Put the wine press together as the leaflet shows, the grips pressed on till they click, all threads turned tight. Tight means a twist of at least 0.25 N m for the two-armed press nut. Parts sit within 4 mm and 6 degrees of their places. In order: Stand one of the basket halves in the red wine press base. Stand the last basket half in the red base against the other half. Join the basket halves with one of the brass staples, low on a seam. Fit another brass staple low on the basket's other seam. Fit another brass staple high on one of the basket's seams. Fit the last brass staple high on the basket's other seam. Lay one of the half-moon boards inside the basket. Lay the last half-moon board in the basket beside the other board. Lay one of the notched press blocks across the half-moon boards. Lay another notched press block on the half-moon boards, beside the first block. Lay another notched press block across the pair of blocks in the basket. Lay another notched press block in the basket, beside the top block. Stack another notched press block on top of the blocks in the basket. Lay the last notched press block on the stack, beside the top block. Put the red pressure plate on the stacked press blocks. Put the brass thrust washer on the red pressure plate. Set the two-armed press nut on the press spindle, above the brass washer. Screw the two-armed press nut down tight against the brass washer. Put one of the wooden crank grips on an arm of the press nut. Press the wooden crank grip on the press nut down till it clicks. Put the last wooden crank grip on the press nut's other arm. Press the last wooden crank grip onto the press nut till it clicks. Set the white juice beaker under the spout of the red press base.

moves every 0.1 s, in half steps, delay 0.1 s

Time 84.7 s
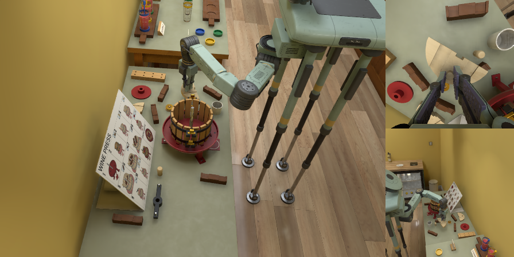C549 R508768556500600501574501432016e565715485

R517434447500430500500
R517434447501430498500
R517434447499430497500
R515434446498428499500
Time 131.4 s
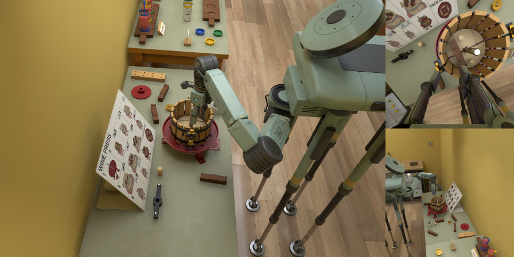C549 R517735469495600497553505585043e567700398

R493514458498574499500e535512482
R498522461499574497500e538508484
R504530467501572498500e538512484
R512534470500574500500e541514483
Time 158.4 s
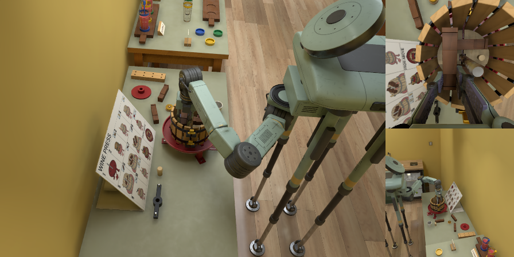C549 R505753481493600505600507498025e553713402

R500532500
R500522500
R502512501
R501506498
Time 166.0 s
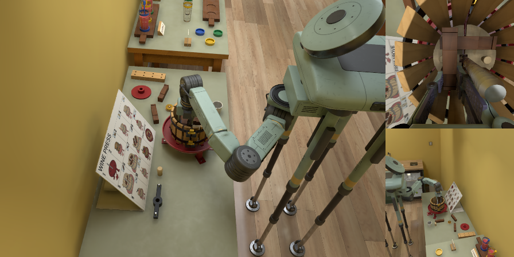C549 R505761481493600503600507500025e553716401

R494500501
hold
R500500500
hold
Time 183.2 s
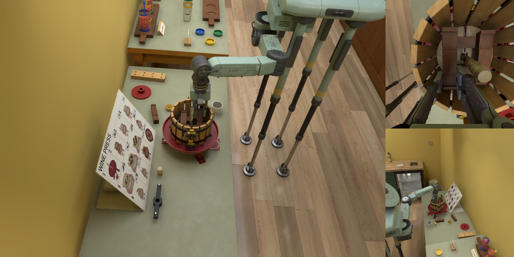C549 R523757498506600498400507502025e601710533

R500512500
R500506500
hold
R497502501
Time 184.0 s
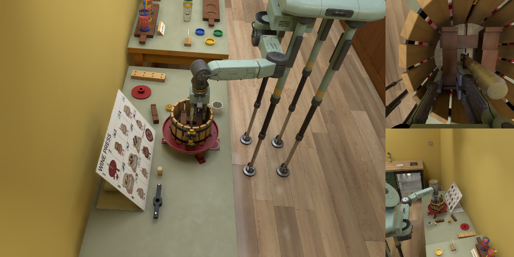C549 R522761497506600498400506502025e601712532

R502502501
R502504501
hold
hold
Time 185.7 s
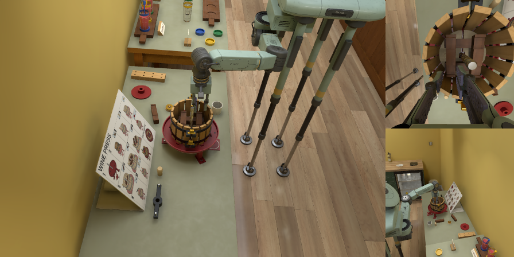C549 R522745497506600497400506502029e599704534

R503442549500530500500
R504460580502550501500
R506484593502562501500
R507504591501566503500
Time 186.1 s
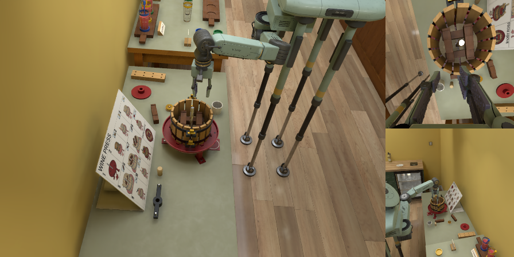C549 R523732508505600496403506524042e602698536

R506530574503566502500
R503560556503566502500e528534489
R501586540503566502500e528536489
R500600531504566500500e525548487
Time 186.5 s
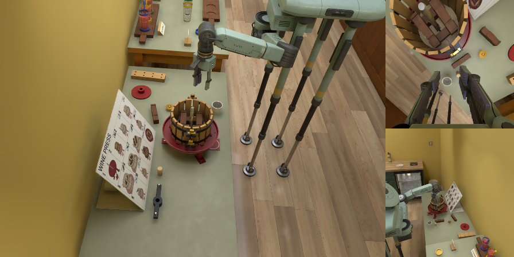C549 R524738524501600495426504567042e610701535

R500610526506566501500
R501610524506564501500
R501604524503562502500
R501592522501556503500
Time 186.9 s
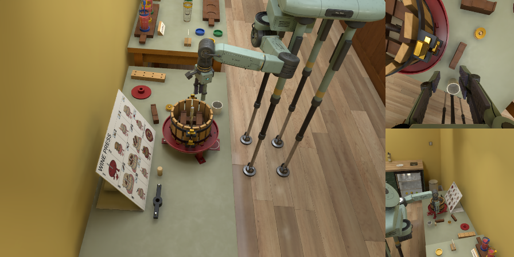C549 R524760530499600498466501594042e614714532

R501570517502544501500
R502546513502530501500
R500524504502516501500
hold
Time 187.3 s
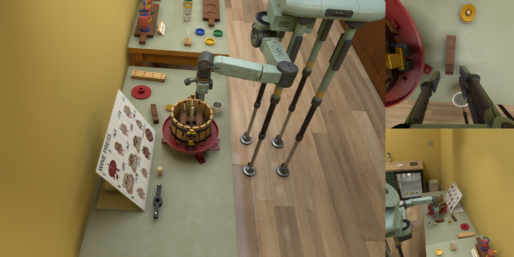C549 R524776534497600500499500600042e616723531

R500502500
hold
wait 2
R500510500
R500524500
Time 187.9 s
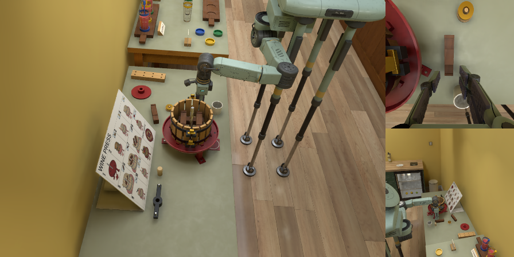C549 R524777534497600500501500600042e616724531

R500542500
R500552500499502502500
R500552500
R498544499
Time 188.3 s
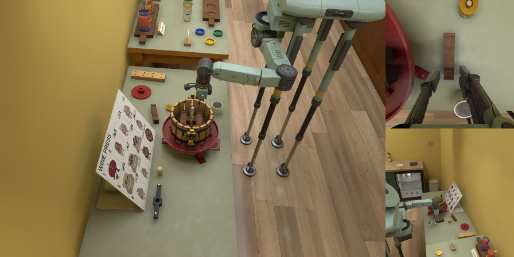C549 R524785534497600500502500600042e616728531

R498534499
R500522500
R500510500
hold
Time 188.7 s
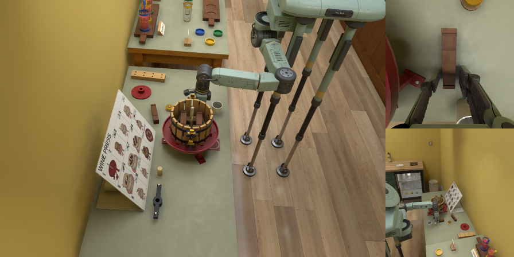C549 R524793534497600500502500600042e616732530

hold
R500500500500500500460
R500500500500500500460
R500500500500500500460
R500500500500500500462
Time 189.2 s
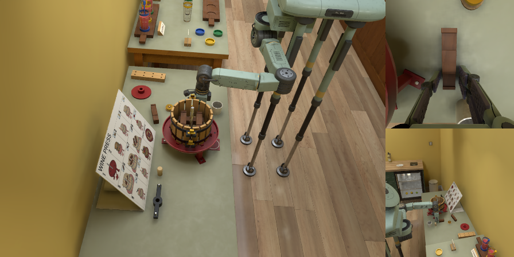C549 R524793534497600500502500600039e616732530

hold
hold
hold
hold
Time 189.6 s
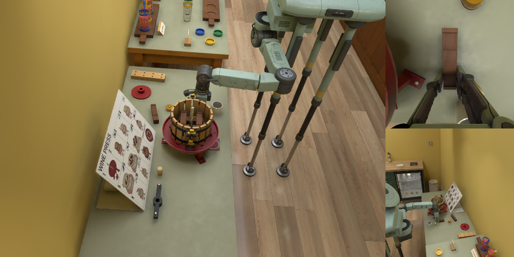C549 R524793534497600500502500600026e616732530

hold
hold
R500488500
R500472500
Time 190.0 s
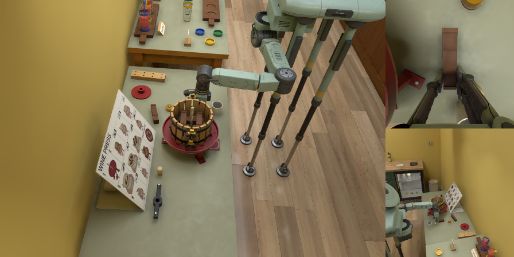C549 R524793534497600500502500600025e616732530

R500448500
R500428500
R500408500
R500396500498500499500
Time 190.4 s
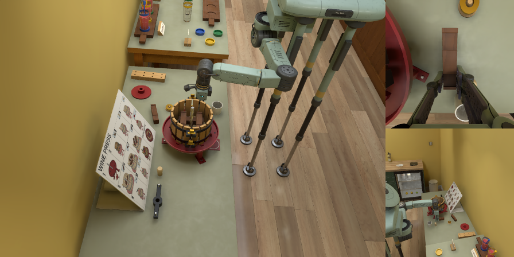C549 R524783534497600500502500600025e616727531

R500386500e490446505
R500384500498500499500
R500386500e492420516
R501384498498500499500e494410522
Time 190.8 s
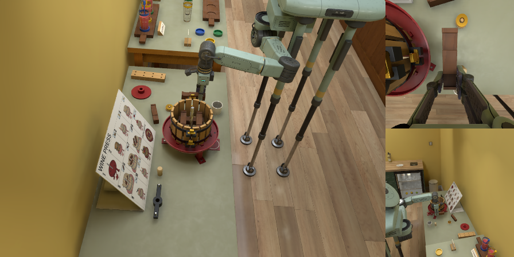C549 R524759534497600499502501600025e615715532

R501392491e492430521
R499402483
R498418466497500501500
R498438447
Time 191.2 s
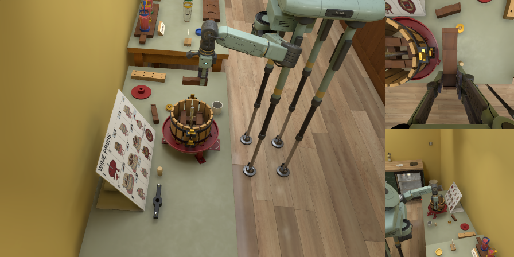C549 R524736532497600498502502600025e613699536

R496460422
R496478404
R495492391496500500500
R496502385
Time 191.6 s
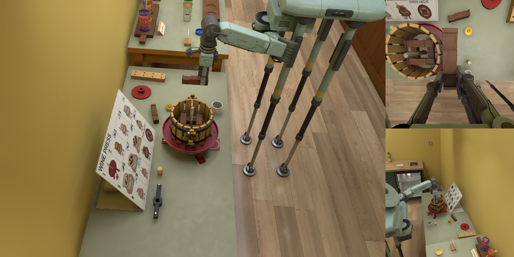C549 R523726517497600498502502600025e608696537

R496512385
R496524385
R494536395494500501500
R495544412
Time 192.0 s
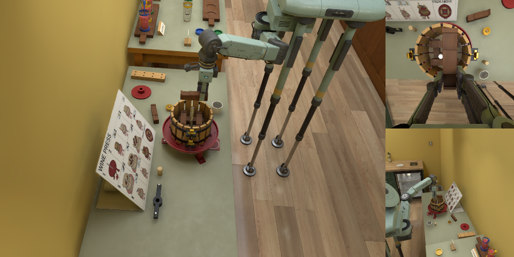C549 R522728492497600497502503600025e597698537

R498554447
R498564480
R499568497
R500564500
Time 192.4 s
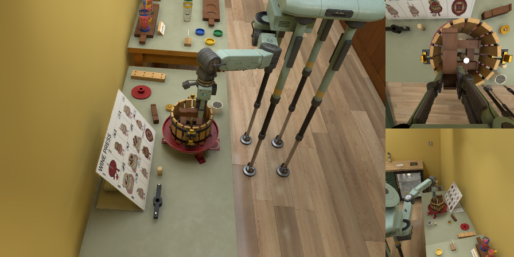C549 R522738480497600494502506600025e593704535

R500550500500500500500
R500534500
R500518500
hold
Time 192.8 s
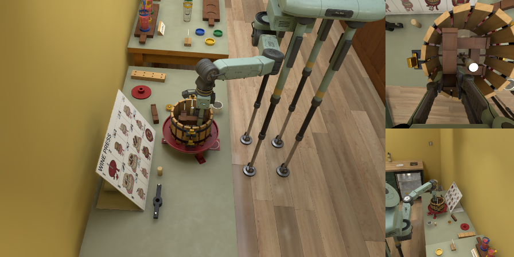C549 R522749480497600494502506600025e596709533

hold
hold
hold
R497502501500498500500
R497504501
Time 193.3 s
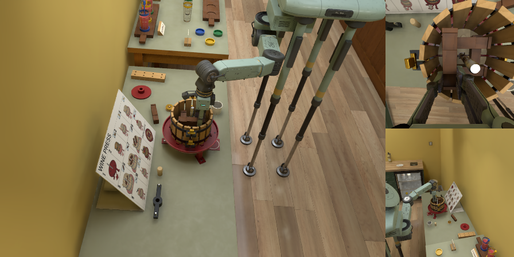C549 R522750480497600494502506600025e597710533

R498508499
R500512500
R500514500
R500514500
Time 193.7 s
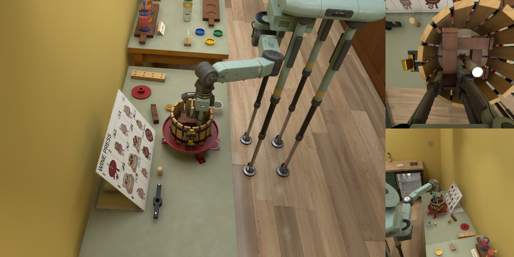C549 R521752480497600494501506600025e596710533

R500510500
hold
hold
R501500503
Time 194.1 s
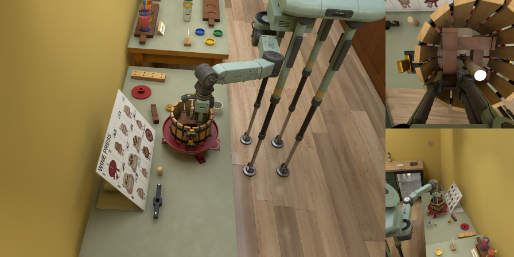C549 R521754480497600494501506600025e597711533

hold
R501500503
R501502503
hold
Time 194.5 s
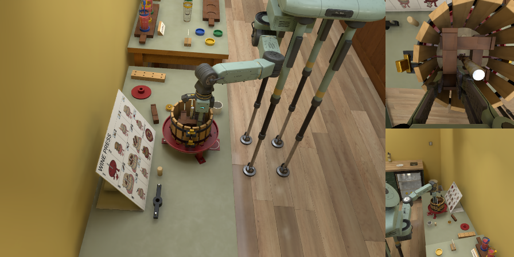C549 R521754481497600494501506600025e597711533

R500502500
R499504497
hold
hold
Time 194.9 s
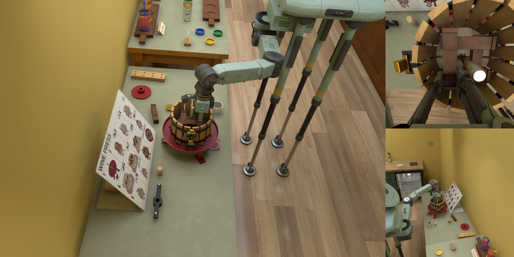C549 R521755481497600494501506600025e598712533

hold
R500500500498500499510
R500500500498500499504
hold
hold
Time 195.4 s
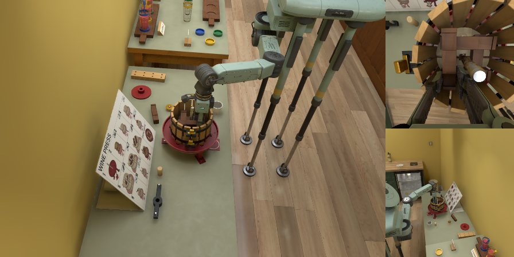C549 R521755481497600494501506600029e598712533

R500494500
R500482500
R500458500
R500434500
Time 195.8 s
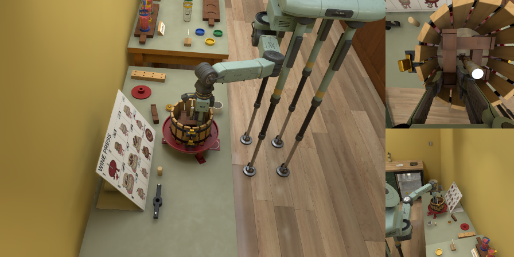C549 R521752481497600494501507600029e597711533

R500416500500502500513
R499408502500506500500
R485418512503514499500
R458444533503530499500
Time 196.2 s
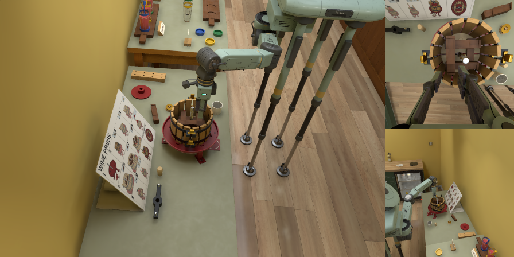C549 R521734481497600494505506600040e593703536

R431470554501540498500
R417490566501542498500
R409500571501542498500
R407504574503544499500
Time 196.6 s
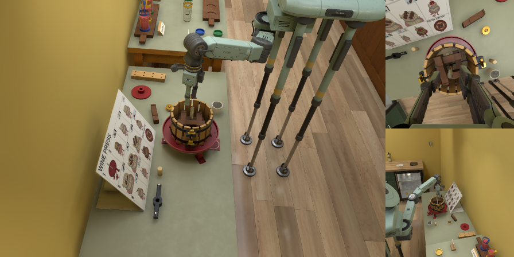C549 R507728493496600497533504594042e582699540

R412512570503544499500
R423526563501542498500
R430546556500542500500
R441564546502542501500
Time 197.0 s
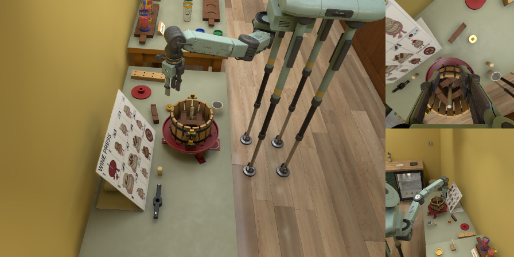C549 R488732508497600499561503579042e568700544

R452580539503542499500
R458598533501544498500
R464604527501542498500
R466608528503542499500
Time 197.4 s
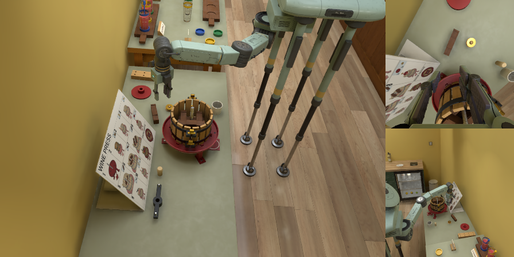C549 R478751516498600501583501556042e563709544

R467604527503540499500
R471596524500538500500
R477576519500530500500
R484548514500520500500
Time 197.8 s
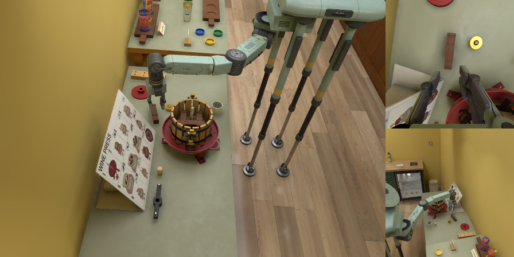C549 R472772521500600502596500529042e559720544

R491524506500510500500
R498510503
hold
hold
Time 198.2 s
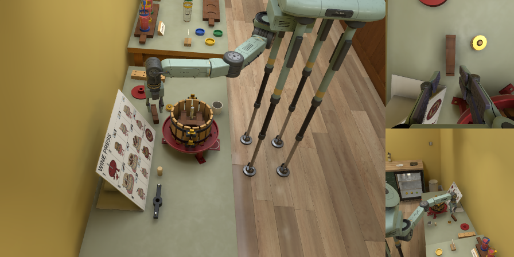C549 R470777523500600502597500523042e557724545

hold
hold
R501512498
R503526499
R503542499
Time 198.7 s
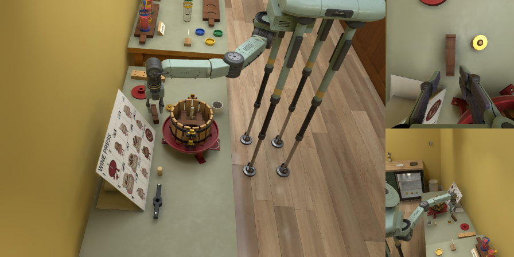C549 R470779522500600502597500523042e557724545

R503552499502502501500
R502554501
R499544502
R501530503
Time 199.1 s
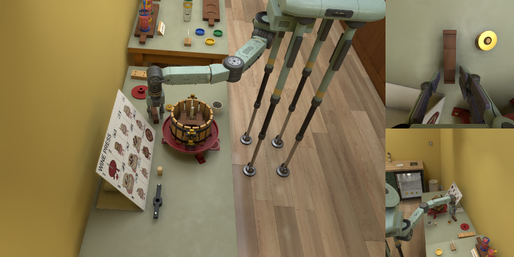C549 R471789522500600503598500522042e558729544

R500520500
R500510500
hold
hold
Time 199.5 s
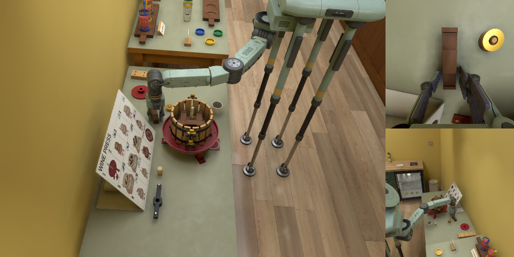C549 R471793523499600503598500522042e558732543

R501500498500500500460
R500500500500500500460
R500500500500500500460
R500500500500500500462
hold
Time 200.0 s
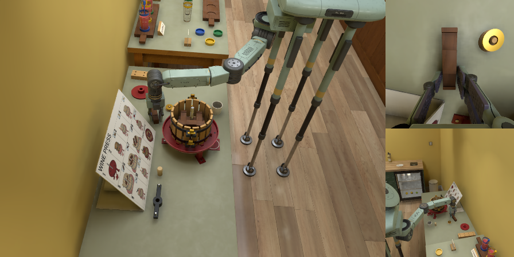C549 R471793523499600503598500522031e559732543

hold
hold
hold
hold
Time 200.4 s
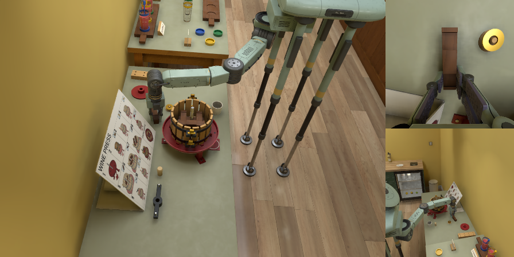C549 R471793523499600503598500522026e559732543

hold
R500488500
R500472500500498500500
R500452500500496500500
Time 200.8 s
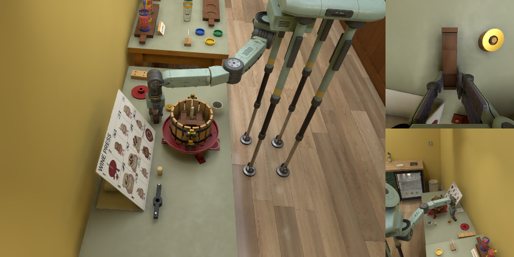C549 R471793523499600503598500522025e559731543

R503436499500490500500
R508434495500474500500
R513444494500456500500
R519454493500442500500
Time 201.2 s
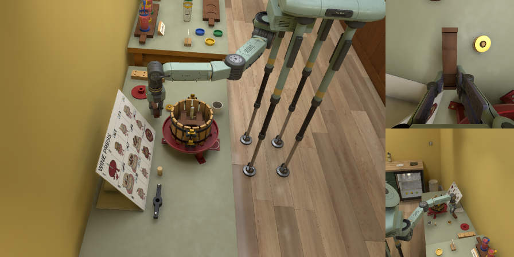C549 R471781522499600503595500532025e559725543

R520456491499434502500
R520456491499428502500
R521456492500428500500
R521458492500428500500
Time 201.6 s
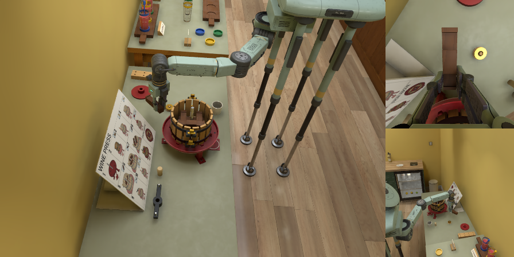C549 R475771520497600501570501572025e565720541

R521458489500428500500
R520456491500428500500
R521456492500428500500e514478497
R522456490500428500500e514482497
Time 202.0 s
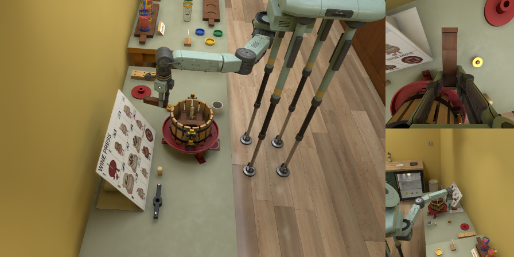C549 R480761518497600499523502597025e569714540

R521458489501428498500
R520458491499430497500
R521456492498428499500
R522458490498428499500
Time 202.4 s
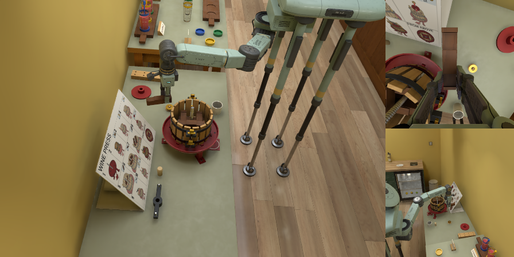C549 R484752516499600498470502595025e571710540

R522458490500430500500
R520456491500428500500
R521456492498428499500
R521458492499428497500
